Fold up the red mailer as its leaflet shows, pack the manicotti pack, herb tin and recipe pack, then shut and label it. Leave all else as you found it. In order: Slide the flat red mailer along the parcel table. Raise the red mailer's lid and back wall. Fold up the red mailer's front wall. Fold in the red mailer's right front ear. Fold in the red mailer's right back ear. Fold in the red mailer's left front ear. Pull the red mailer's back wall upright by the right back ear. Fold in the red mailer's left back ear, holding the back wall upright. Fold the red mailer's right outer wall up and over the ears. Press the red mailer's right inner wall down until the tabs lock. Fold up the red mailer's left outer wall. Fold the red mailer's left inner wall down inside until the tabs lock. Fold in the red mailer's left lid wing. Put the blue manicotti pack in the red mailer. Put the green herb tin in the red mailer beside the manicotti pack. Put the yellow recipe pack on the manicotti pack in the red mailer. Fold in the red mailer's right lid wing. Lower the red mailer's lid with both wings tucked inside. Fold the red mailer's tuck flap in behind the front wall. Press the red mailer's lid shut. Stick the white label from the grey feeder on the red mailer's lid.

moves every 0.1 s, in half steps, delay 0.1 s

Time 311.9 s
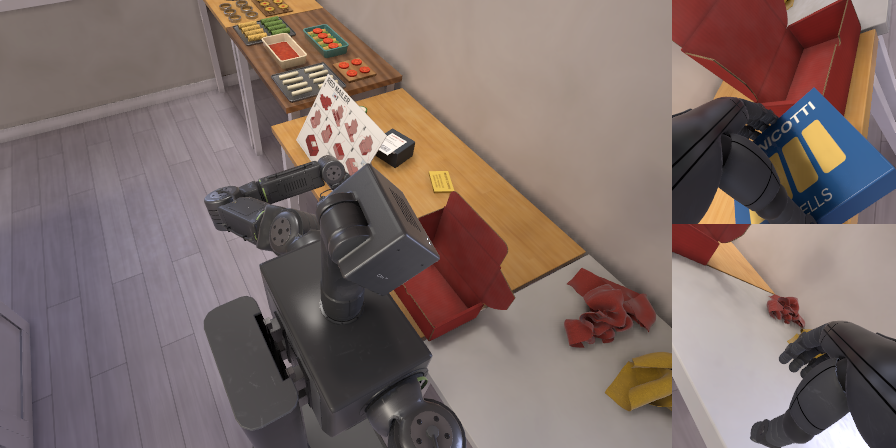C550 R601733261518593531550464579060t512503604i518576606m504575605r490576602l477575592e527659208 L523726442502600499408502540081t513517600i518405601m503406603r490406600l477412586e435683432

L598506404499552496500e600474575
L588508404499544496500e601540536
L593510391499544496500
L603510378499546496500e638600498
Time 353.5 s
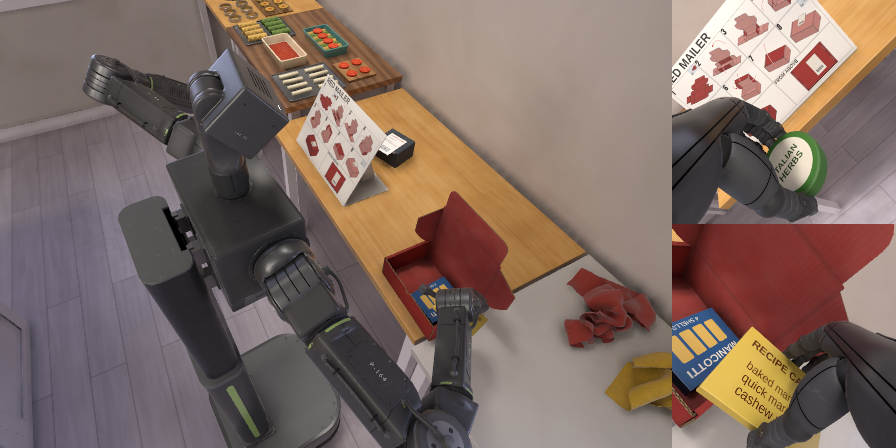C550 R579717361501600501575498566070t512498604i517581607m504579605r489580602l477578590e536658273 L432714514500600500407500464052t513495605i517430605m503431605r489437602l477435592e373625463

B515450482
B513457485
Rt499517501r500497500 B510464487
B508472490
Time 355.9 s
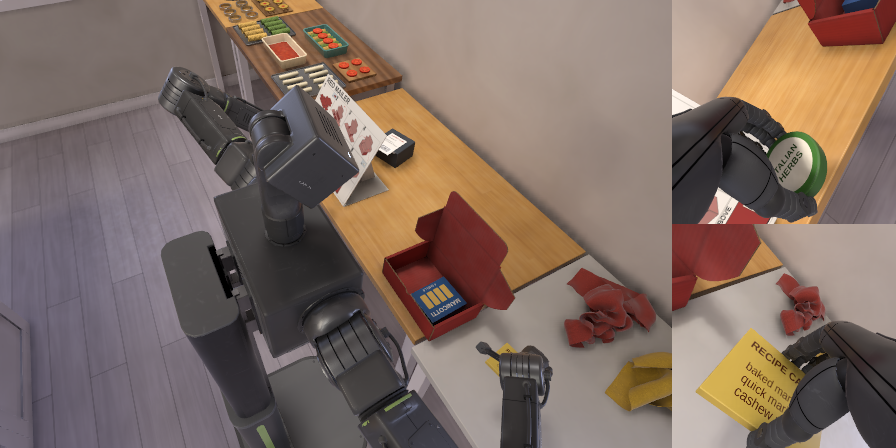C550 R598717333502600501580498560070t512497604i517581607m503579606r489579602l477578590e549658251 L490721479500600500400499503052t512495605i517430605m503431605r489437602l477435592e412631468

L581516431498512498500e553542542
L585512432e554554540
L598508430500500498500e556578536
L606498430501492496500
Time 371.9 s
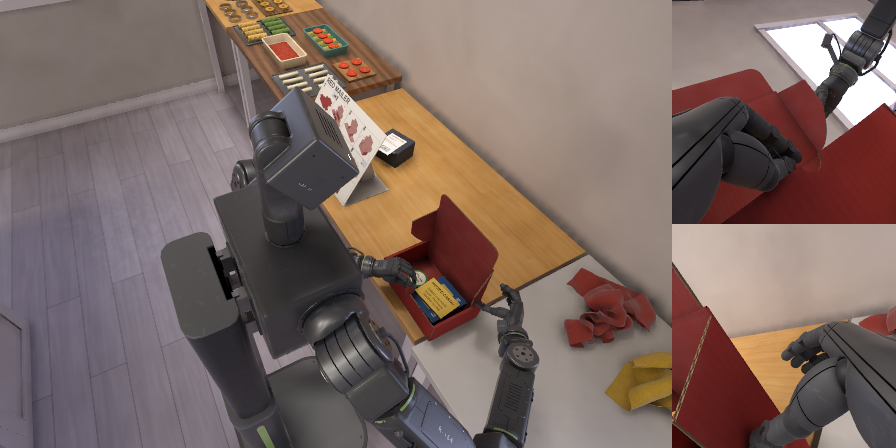C550 R597721385456541580585491551067t510500605i517579605m504580605r490581602l477579590e560685277 L552740402584547473455588515000t512459601i519455606m503457605r490458602l477456592e435718422

R487476530t503505500i500495500m500495500r500496500l500496501
R490484523t503506500i500495500m500495500r500496500l500496501
R490486523i500495500m500495500r500496500l500494500
R490488523t502505500i500495500m500495500r499496500l499494500
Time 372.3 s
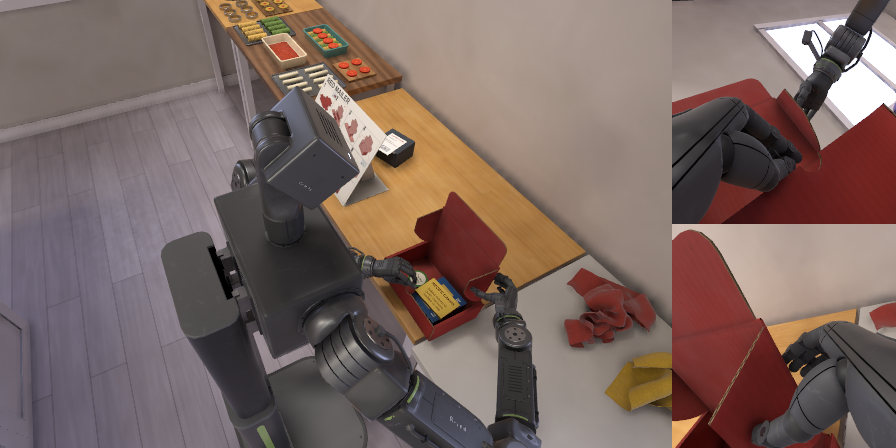C550 R594717390454541579586497551057t511504604i517574605m504574605r490576602l477574592e565680279 L552740402584548473455588515000t512459601i519455606m503457605r490458602l477456592e435718422

R492488523t502506500i500495500m500495500r499496500l499495500
R495492517t502506501i500495500m500495500r500496500l499495500
R498496512t502501501i500495500m500495500r500495500l500494500
R501498508i501495500m500495500r500495500l500494500 Lt499505500
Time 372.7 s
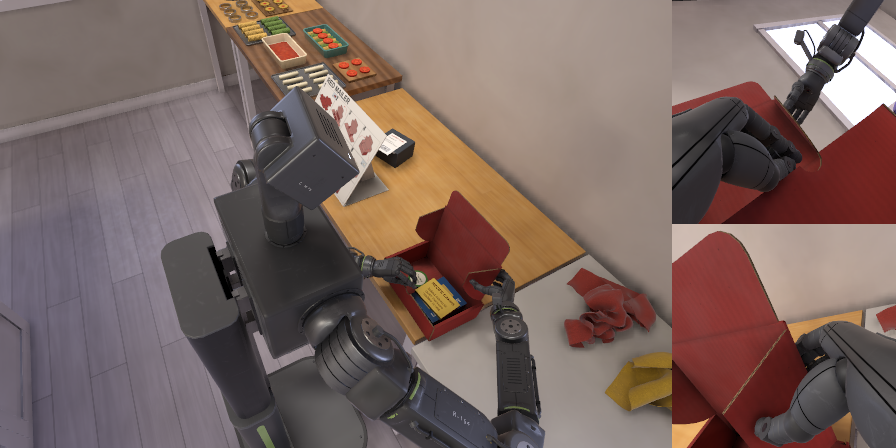C550 R593715393454541579586497551047t510509604i517568605m504568605r489571602l477567592e567679281 L552740402584548473455588515000t512459601i519455606m503457605r490458602l477456592e435718422

R501498508t502499500i501500500m500495500r500495500l500494500 Li500503499
R500498510t502499500m500495500r500495500l500494500
R500500510i500502500m500495500r500495500l500495500
R500500510m500495500r500495500l500495500
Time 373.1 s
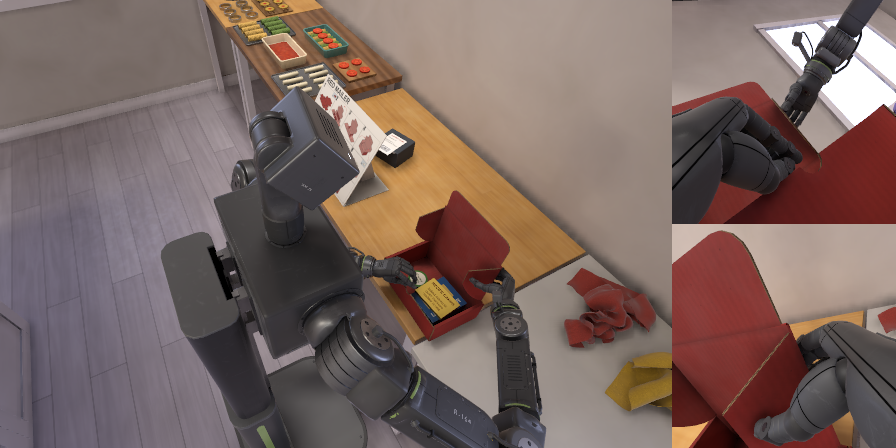C550 R594715395454541579586497551046t510506604i518566605m504562605r489565602l477559592e567679282 L552740402584548473455588515000t512459601i520456606m503457605r490458602l477456592e435718422

R501500508m500495500r500494500l500495500
R501498506t502504500i500498500m500499500r500495500l500500501 Lt499505501
R501498504t502510500i500496500l500504500
R501498504t502511500i500495500m500500499r500498500l500504500
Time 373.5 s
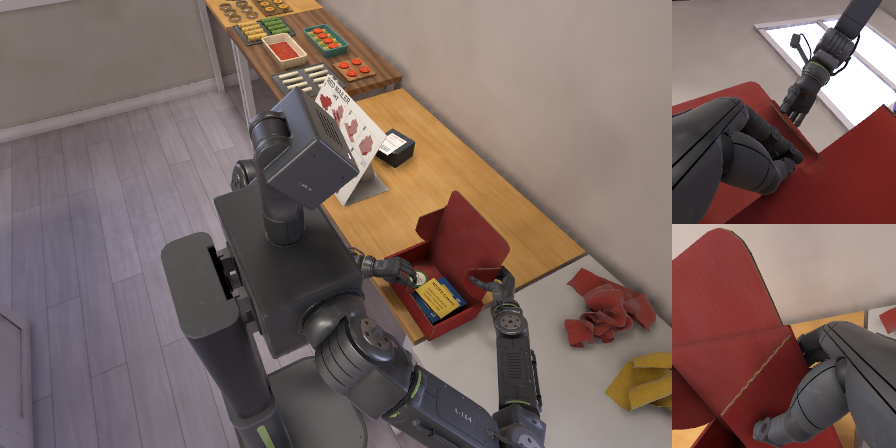C550 R594715396454541579586497551044t511506604i518566605m504559605r489559602l477556592e568679283 L552740402584548473455588515000t512459601i520456606m503458605r490458602l477456592e435718422

R502500502i500496500m500497499r500498500l500501500
R504500503t501508500i500495500m500493499r500496500l500497500 Lt499506501i500501500
Rt501507499i500496499m500493499r500495499l500496500
R504498503t500508499i500495499m500492499r500495499l500496500
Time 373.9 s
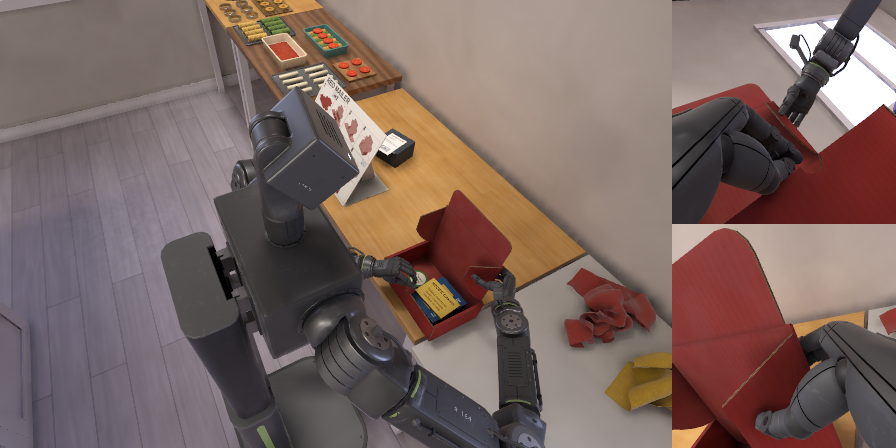C550 R595715396454541579586497551034t512512605i518560605m504558605r489556603l477557592e568679283 L552740402584548473455588515000t512459600i520456606m503457605r490458602l477456592e435718422

Rt500510498i500495499r500495500l500497500 Lt498506501
Rt500510499i500495500m500493499r500496500l500497500
Rt501511498i500495499m500493498r500496500l500497500
Rt501512498i499494499m500492498r501496499l500497500
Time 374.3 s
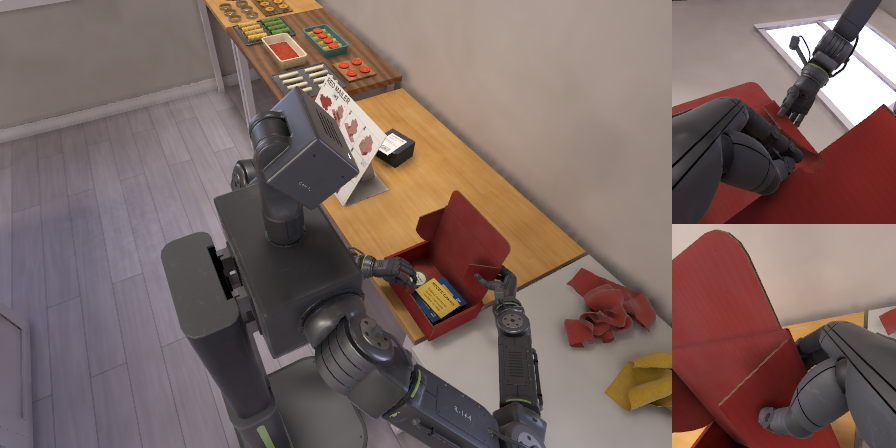C550 R595715396454541579586497551024t511517604i518555605m503553605r489552603l477553592e568679284 L552740402584548473455588515000t512458600i521455606m503457605r490458602l477456592e435718422

Rt501513498i499494499m500492498r501496499l500497500
Rt501512498i500494499m500492498r501496499l500497500
Rt501512497i500493498m501491497r500496499l500497500
Rt500512497i500492498m501490496l500496500
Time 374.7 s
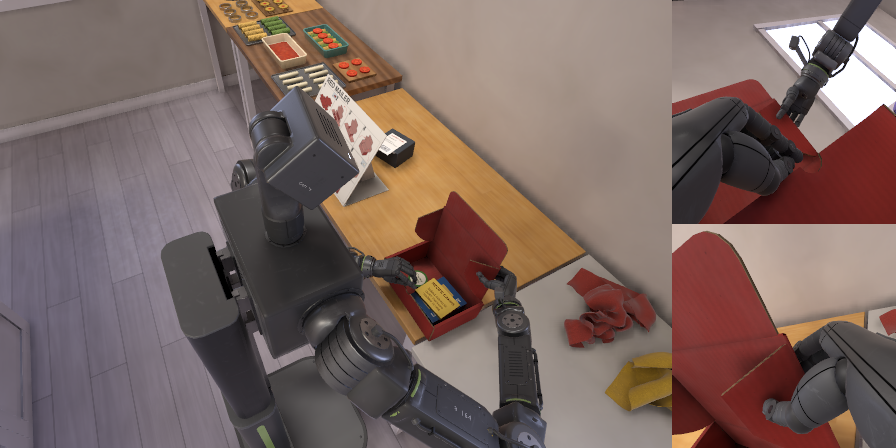C550 R595715396454541579586497551012t512525603i517550604m503548605r490548602l477549592e568679284 L552740402584548473455588515000t512458600i521455606m503457605r490458602l477456592e435718422

Rt500512496i500493498m501490496r500497499l500496500 Lt498507501
Rt500512496i500493498r500499500
Rt500512496i500494498m500491497l500497500
Rt501514496i499493498m500491496 L495500505
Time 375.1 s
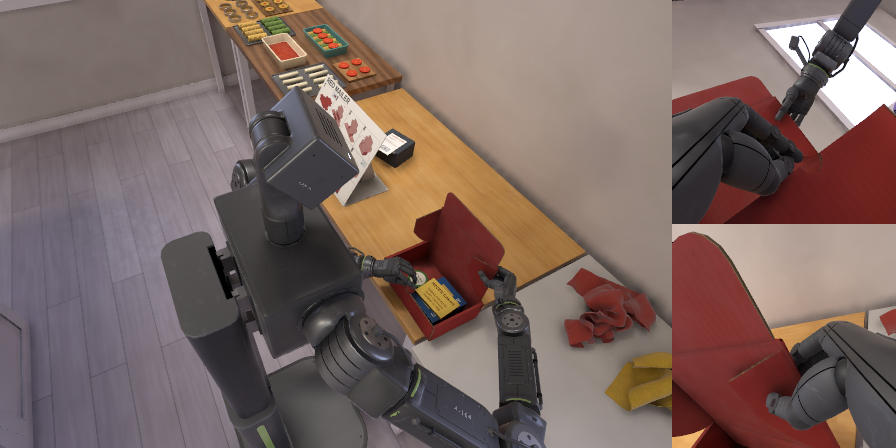C550 R595715396454541579586497551003t512529602i518545603m504545604r490546601l477545592e568679284 L552740402584548473455588515000t512458599i521455606m503458605r490458602l477456592e435718422

Rt501515495i499492498m500490496r500499500l500498500 L483468515
Rt501518494i499491497m500489495l500498500 L467436535
Rt501519492i500490496m500488494r500498499l500497500 L460422566
Rt501521491i500489495m500487494 L459434592498500498500
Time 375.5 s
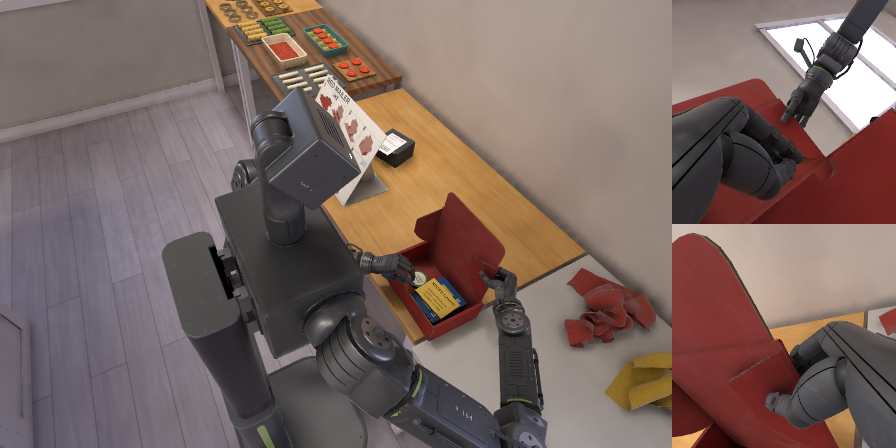C550 R596715396454541579586497551002t512529603i517544604m504544605r490545601l477543592e568679283 L549734405584548473455588515000t512462600i520457606m503460605r490458602l477456592e430715428

Rt502523490i499488495m501486493l501497499 L462446609
Rt502525489 L469452616t498502501
Rt502526488m502486492 L488452616500506498500
Rt503528487i500488494 L510452614500512498500
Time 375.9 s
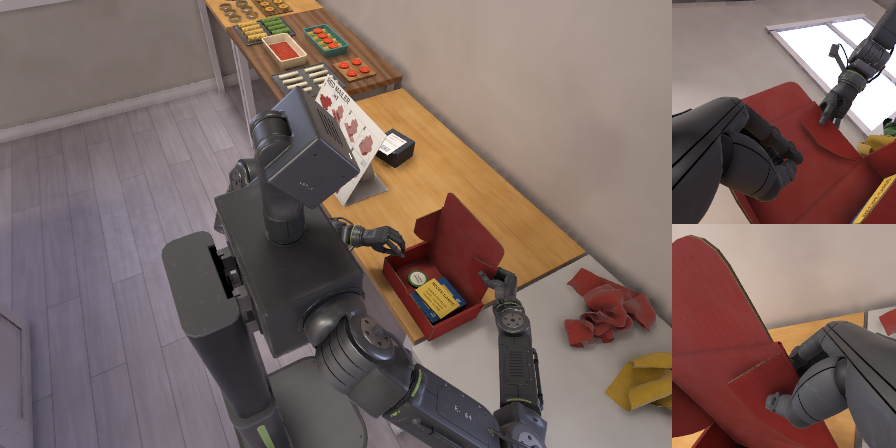C550 R595715396454541579586497551002t511528604i515543604m503542606r490544601l476541592e568679283 L543724424584547473455588515000t512463600i520457606m503460605r490458602l477456592e425706442

Ri501487494r500499500 L542450607500520498500
Rt503529486 L563452592500524500500i499501499
Rt503531485i496488494m501486492 L576462554500522500500
R496500497500500498500t501527488i497491495m501487492 L573474513500514500500
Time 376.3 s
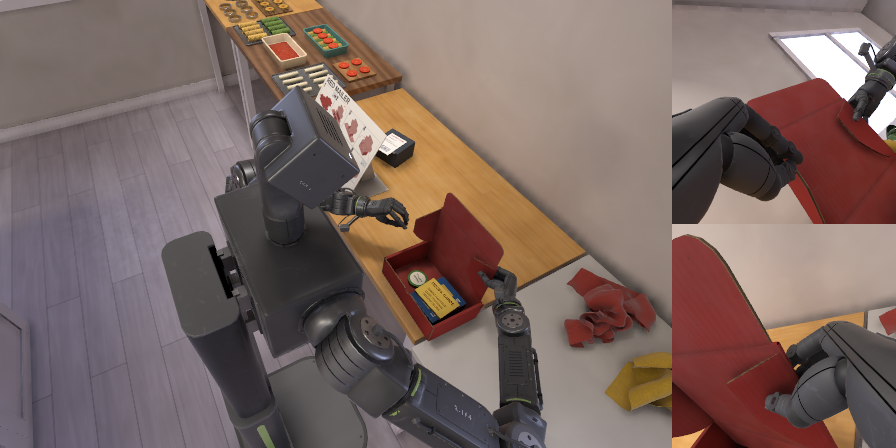C550 R595715396454541579586497551002t511528604i520542604m503542606r490543601l477541592e568679283 L550716441580547462458588520000t512463600i520457606m503460605r490458602l477456592e437700458

R487500494504500491500 L549488476500508500500i500501500
R478502488509500481500t501526488i497490495 L522498459
R472502485512500476500t502530485i497488494m501486491r500499500 L493508462t497508503i500499501m500499501
R471504483513500472500t503533482i497486492m501485490 L477514471
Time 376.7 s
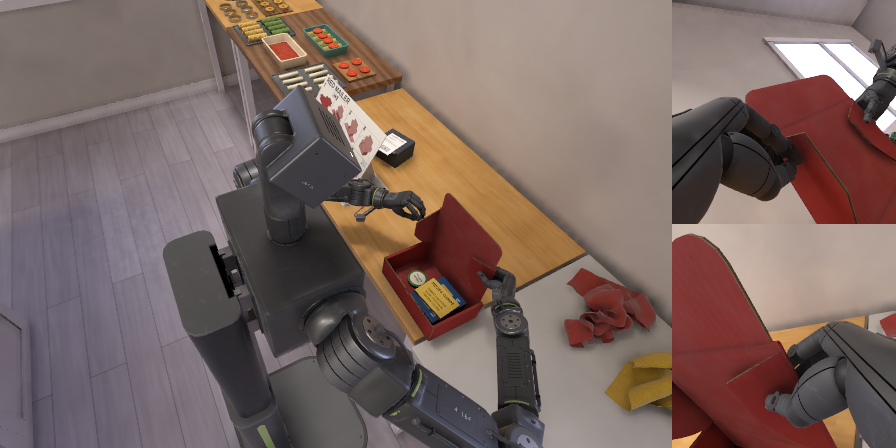C550 R594715395457541580585490551002t512528604i519543604m504542606r490543601l477541592e564683281 L558714438578547458459588522000t512463600i519458605m503460605r490458602l477456592e443701459

R470508485515500470500t504535480i498483491m501483490r500498499l501498499 L471520481
R468510484515500470500t504536480i499481490m502481489r500497499 L472522485t499502501
R468514484515500470500 L474524485t501500501i499501500
R468514484516500468500m502481488 L474526487
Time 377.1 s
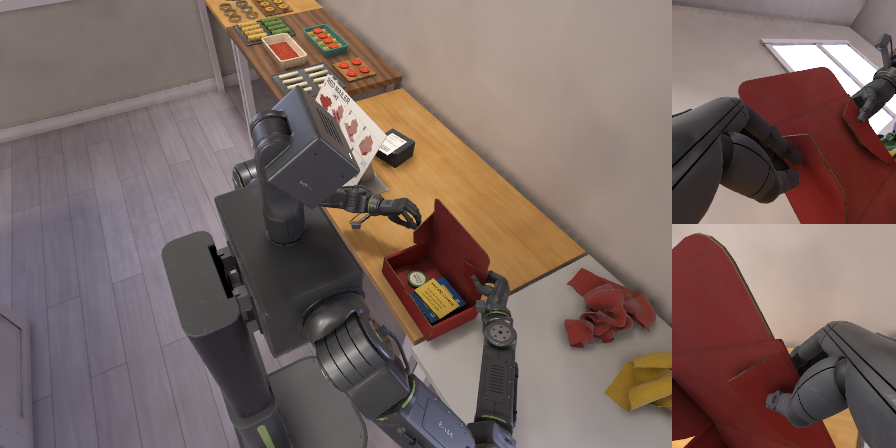C550 R589715393464541584582471550001t511529604i517543604m503542606r490542601l477540591e552696279 L554718435578547458459588522000t509470603i519457606m503459606r490458602l477456592e439702456

R468518484516502468500 L476526488t502498501
R468520484516502468500 L475528490t502497500
R470522485515502470500e410562527 L478530488t501496500
R472524485515500470500e415554532 L480530488t501496500
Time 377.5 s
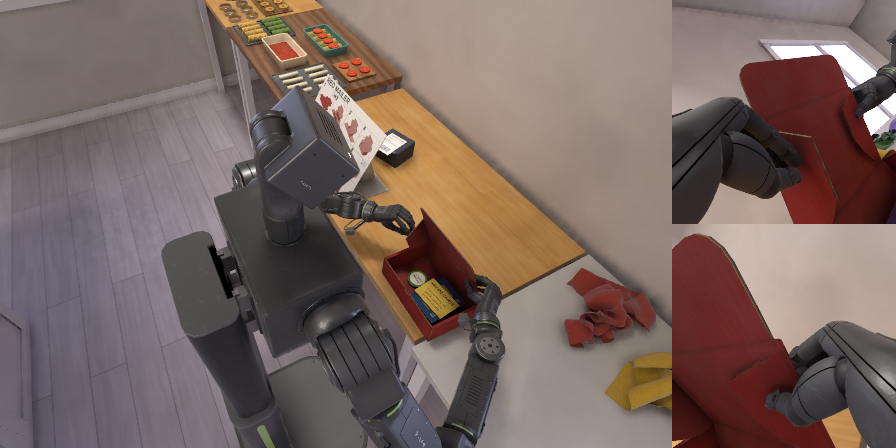C550 R584717390472539588574451546001t512529604i518543604m503542606r489542601l477540591e536709282 L550722433578547459459588522000t511468604i518458605m503459606r490458602l477456592e436703453

R474526485515500470500e420546537 L482530489
R476530486516500468500e426542540 L483532491t501499500i499501500
R476530486516502468500t503536480m502480487r501497499e432536541 L485534491t503483493i498510496m501505497
R478530488513502472500l500499500e442528538 L482526499t505469483i498518491m501509495
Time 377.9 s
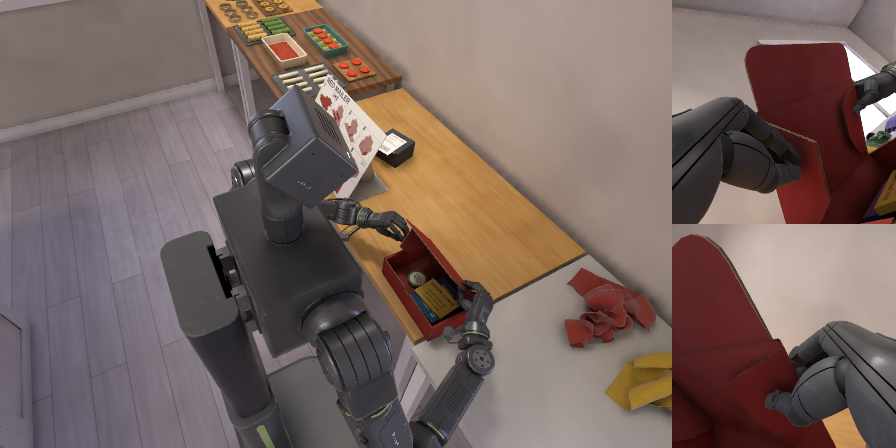C550 R580721388478535591564434540001t512529604i518543604m503542606r489542601l477540591e524716288 L546728431578547459459588522000t512466604i518458606m503458606r490458602l477456592e435705450

R487522492509502481500 L468498523501496504500t506468480i498519490m501509494
L448468543503490509500t504478488i500513494m500506496
L434440537507480518500t503488494i500508497m500504498
L430426514510472526500t502499499i501502500m501501500
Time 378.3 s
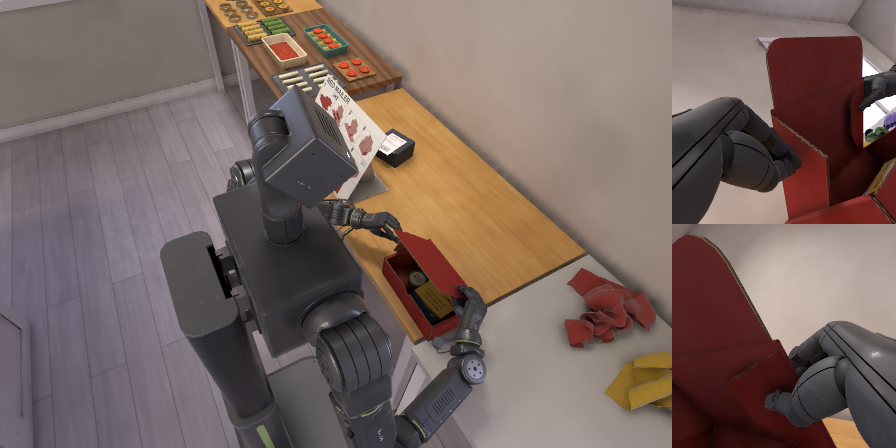C550 R577723387482531593556425536001t512529604i518543604m503542606r490542601l477540592e519718291 L540727436578550462455587521000t510460602i517460605m503458605r490458602l477456592e426699453

L432418492513466531500t501503500i502500500m500501500
L440424483511466530500
Rt502536479m502480486 L460448485509476520500
hold
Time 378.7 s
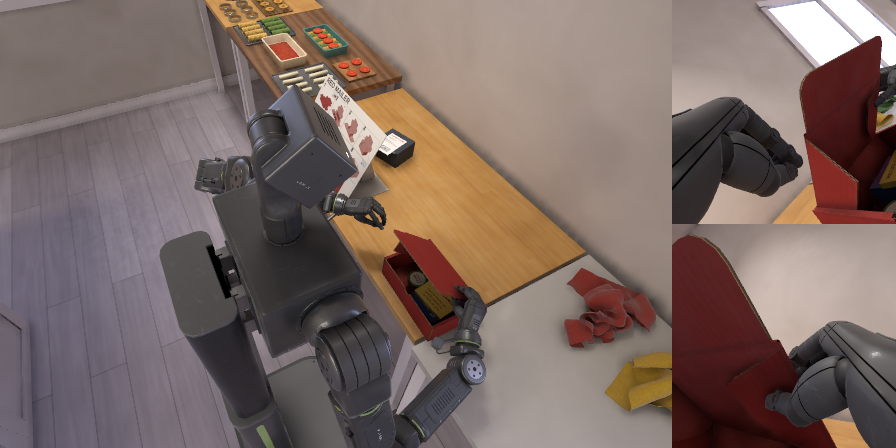C550 R577723387482531593556425536001t512529604i518543604m503542606r490542601l477540592e519718291 L528714436573565480437576517000t511465603i519460605m503458606r490458602l477456592e410684454

L498492498502496502500
hold
hold
hold
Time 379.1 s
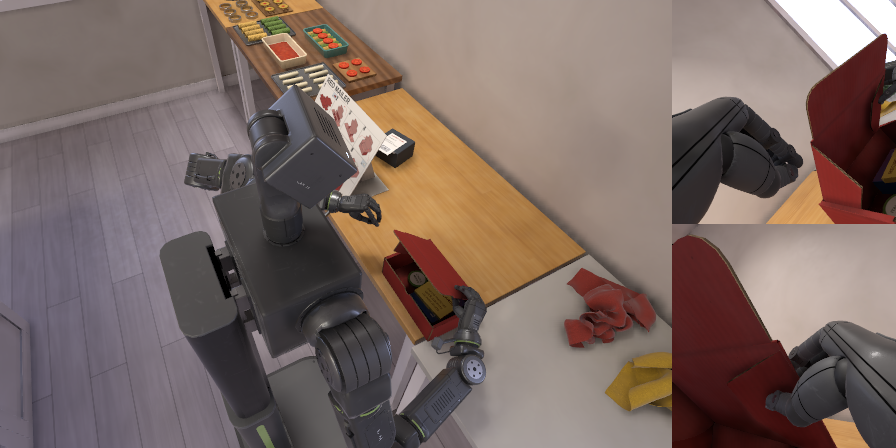C550 R577723387482531593556425536001t511529604i518543604m503542606r490542601l477540592e519718291 L527712436572567483435574515000t511465603i519460605m503459606r490458602l477456592e409683454

hold
hold
Rt501536480i498482490m502480485r500496498 L502500498m500501499
L505500497
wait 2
Lt501498500
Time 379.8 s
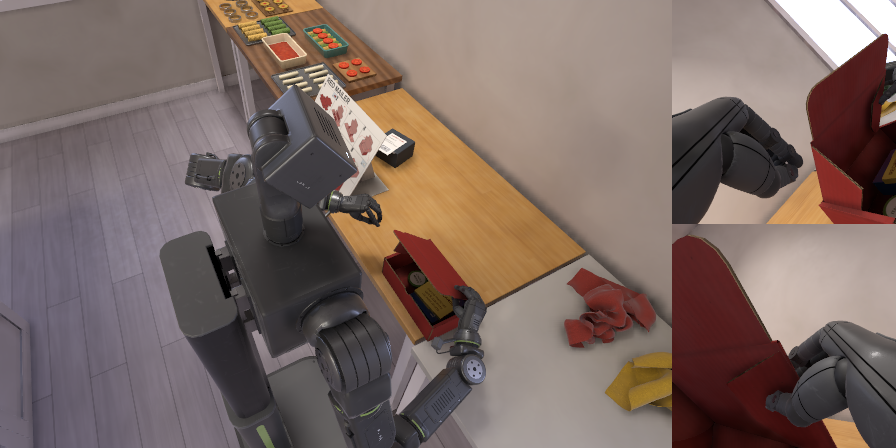C550 R577723387482531593556425536001t511528604i518542604m503542606r489542601l477540592e519718291 L527712435573567483435574515000t511465603i519460605m503459605r490458602l477456592e409684454

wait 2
Lt502498499i500495501
Lt520490496i502477504m499489504r499495502l499499500
Lt535479487i505450498m498459506r497473505l495491502
Lt538467475i507431482m500428493r495445497l488470499
Lt522462467i503441473m502428478r496432481l488453489
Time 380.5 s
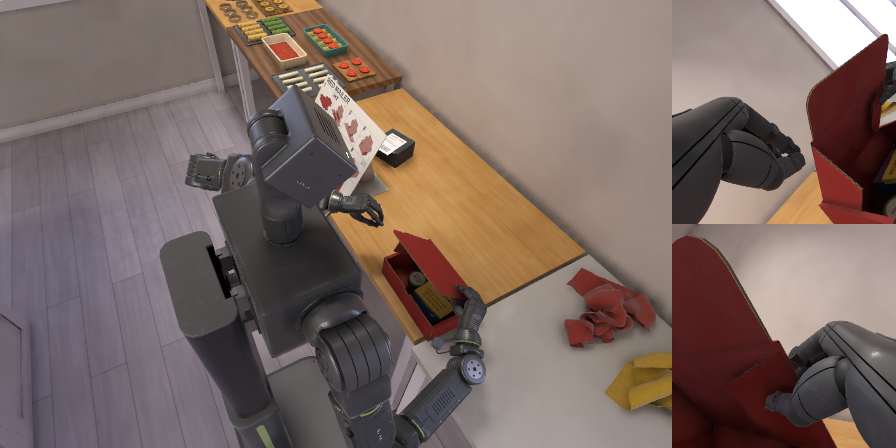C550 R577723387482531593556425536001t511528604i518542604m503542606r489542601l477540592e519718291 L527712435573567483435574515009t537452597i522428608m501434612r488443607l474451593e409684454

Lt503466469i499466478m503453476r499451479l494453479
Lt496479480i498487488r501474483l499472483
Lt497491490m500492492r501490491l502486488
Lt497496498i499496496r500494494l501494494
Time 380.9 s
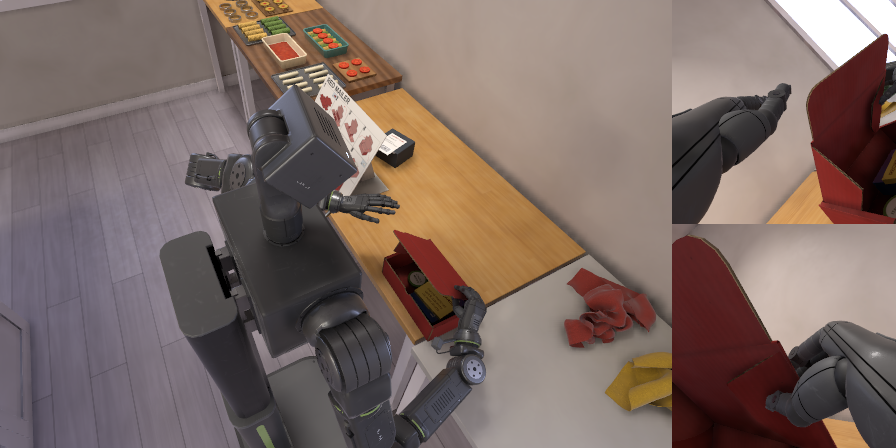C550 R577723387482531593556425536001t511528604i518542604m503542606r489542601l477540592e519718291 L527712435573567483435574515024t549415563i523383586m504374589r486383586l465401576e409684454

Rt501536480i498483491m502479485r501495498l499499500 Lt498498499m500498498
Lt497499501i500497497e498510489
Li500498497
Li500498497e495518481
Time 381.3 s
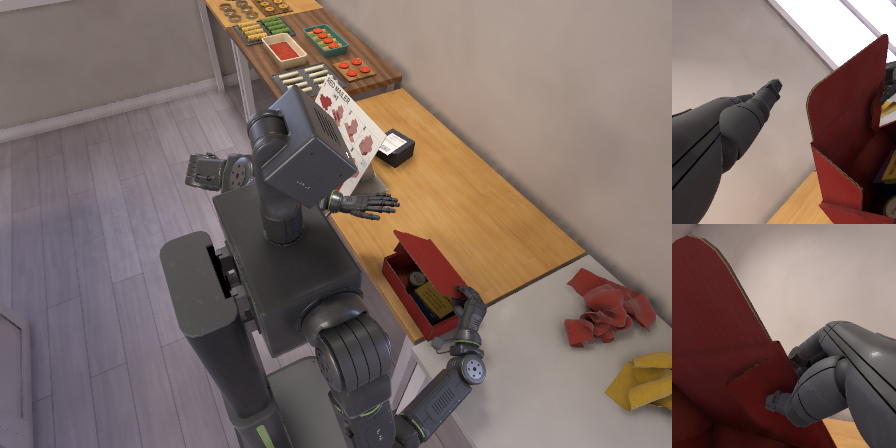C550 R577723387482531593556425536001t511528604i518542604m503541606r489541601l476540592e519718291 L527712435573567483435574515024t547413562i522380583m504371586r485378582l466397571e409685453

Le495516481
L506502487503496496500i500498498
L518504456506486487500i501497497
L529506426512478476500
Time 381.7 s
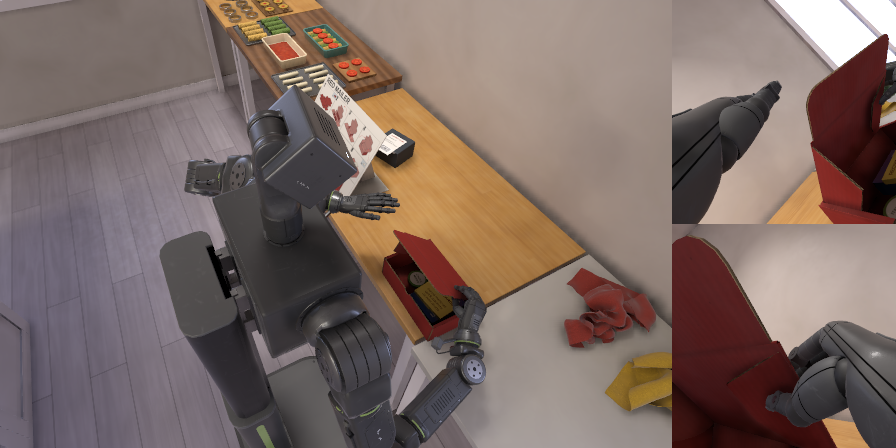C550 R577723387482531593556425536001t511528604i518542604m503541606r489541601l476540592e519718291 L527712434574566485436575515025t546413563i522380583m504371586r485378582l466397571e409690447

L537504405516472468500i500498497
L541502394516472468500e525608279
L545502384513472474500
Rt500536480r502494497 L551502375509478485500i500499498
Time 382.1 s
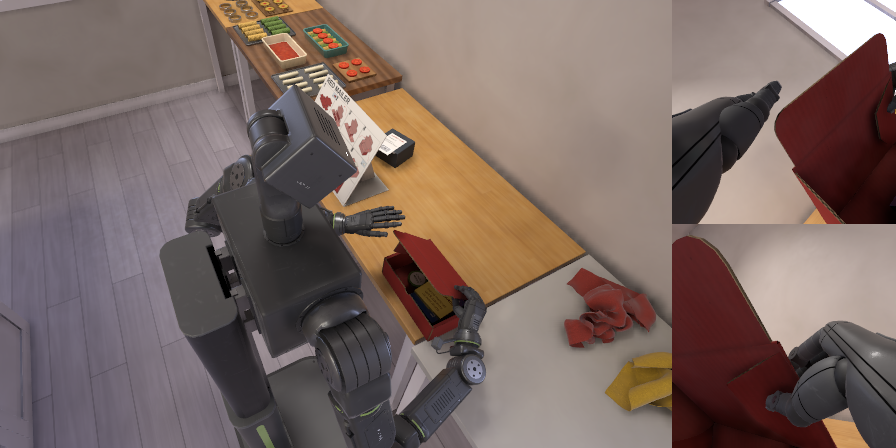C550 R577723387482532593556425536001t511528604i518542604m503541606r489541601l476540592e519718291 L534713419585552503448584513025t546413563i522380582m504371586r485378582l466397571e412708413

L553500371502486498500
L553498371494494511500
Rr501495497 L549500375488498520500i501499498
L541504381485500526500
